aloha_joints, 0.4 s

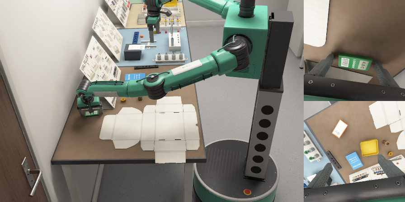R joints 106 18 -86 95 -74 97 -101, 539 1 318, 0 0 -100, 0 100 0, 110. L joints 74 31 -78 34 96 -74 -67, 805 388 15, 12 -28 -95, 92 40 -1, 99. Torso joints 687. Base. Camera 49 1633 1075, 25 -78 -58, -96 -28 -5
[1.298, 0.548, -1.357, 0.601, 1.676, -1.290, -1.178, 0.90, 1.855, 0.314, -1.505, 1.657, -1.290, 1.698, -1.772, 1.00, 0.687, 0.000, 0.000, 0.000]

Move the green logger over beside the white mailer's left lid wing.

[1.296, 0.544, -1.356, 0.593, 1.675, -1.286, -1.182, 0.63, 1.854, 0.313, -1.505, 1.654, -1.290, 1.698, -1.773, 1.00, 0.687, 0.000, 0.000, 0.000]
